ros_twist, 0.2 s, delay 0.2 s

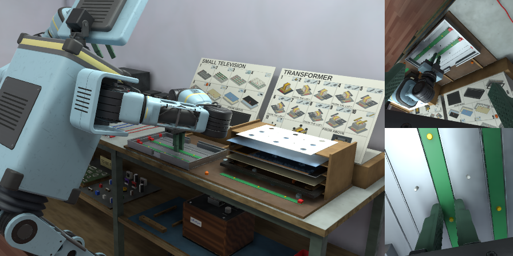R 476 -130 827, 0 0 -100, -100 1 0, 17. L 367 191 1174, 17 -45 -88, 86 50 -9, 110. Base. Camera -608 -1220 1353, 70 66 -28, 69 -72 3

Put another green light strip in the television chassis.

right_twist: {linear: {x: 0.000, y: 0.000, z: 0.000}, angular: {x: 0.00, y: 0.00, z: 0.00}}
right_gripper: {position: 0.028}
left_twist: {linear: {x: 0.000, y: 0.000, z: 0.000}, angular: {x: 0.00, y: 0.00, z: 0.00}}
left_gripper: {position: 0.110}
cmd_vel: {linear: {x: 0.000, y: 0.000}, angular: {z: 0.00}}
